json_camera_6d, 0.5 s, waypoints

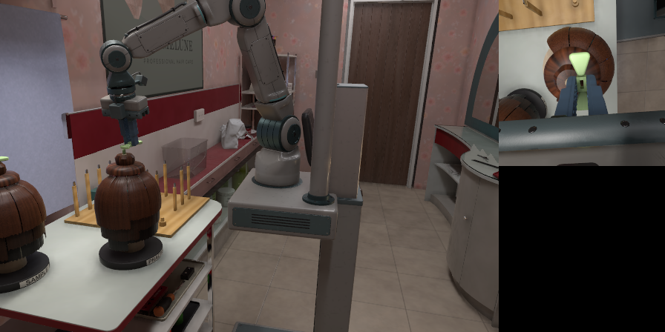R -321 -69 1002, 2 89 46, 97 10 -24, 12. Base. Camera 1355, 2 -96 -27
{"arm": {"position": [-0.321, -0.069, 1.002], "rotation": [0.257, -0.449, 0.856, 0.966, 0.100, -0.238], "gripper": 0.012}, "base": [0.000, 0.000, 0.000]}

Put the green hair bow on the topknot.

{"arm": {"position": [-0.343, -0.068, 1.001], "rotation": [0.247, -0.444, 0.861, 0.968, 0.082, -0.236], "gripper": 0.007}, "base": [0.000, 0.000, 0.000]}
